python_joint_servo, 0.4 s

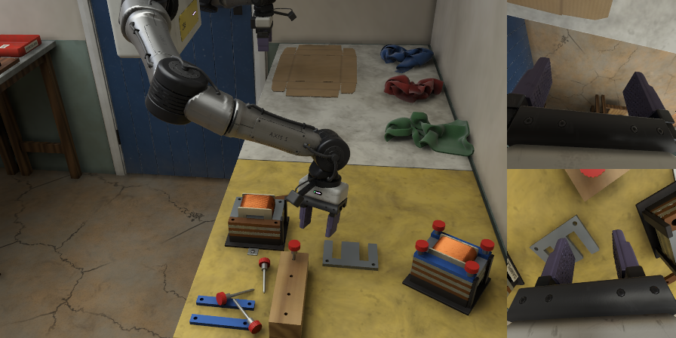R joints 70 67 -96 79 77 -72 -49, 483 -562 90, -9 -19 -98, -91 41 0, 50. L joints -19 62 7 144 63 -103 44, 262 364 179, 0 0 -100, 0 -100 0, 94. Torso joints 406. Base. Camera 488 -1437 793, -13 83 -54, 99 13 -4
right.servo_j([1.227, 1.163, -1.684, 1.376, 1.339, -1.260, -0.855])
right.gripper.move(0.050)
left.servo_j([-0.331, 1.084, 0.125, 2.509, 1.105, -1.802, 0.772])
left.gripper.move(0.094)
torso.move(0.406)
base.move(0.000, 0.000, 0.000)

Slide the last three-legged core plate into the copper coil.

right.servo_j([1.191, 0.968, -1.688, 1.071, 1.283, -1.157, -1.255])
left.servo_j([-0.332, 1.084, 0.126, 2.509, 1.106, -1.801, 0.771])
